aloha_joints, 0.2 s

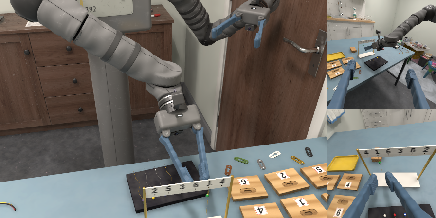R joints 96 -4 -129 80 -160 70 96, 701 66 898, 82 1 -58, 1 -100 0, 20. L joints -22 33 52 130 -97 98 -75, 351 346 1065, 57 -78 -26, -80 -60 1, 124. Camera 1124 -150 1379, -80 27 -54, 33 95 -1
[-0.376, 0.568, 0.908, 2.270, -1.685, 1.712, -1.302, 1.00, 1.676, -0.064, -2.244, 1.392, -2.799, 1.217, 1.679, 0.16]

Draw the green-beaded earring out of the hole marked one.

[-0.376, 0.568, 0.908, 2.270, -1.685, 1.712, -1.302, 1.00, 1.652, -0.067, -2.231, 1.312, -2.773, 1.164, 1.640, 0.16]
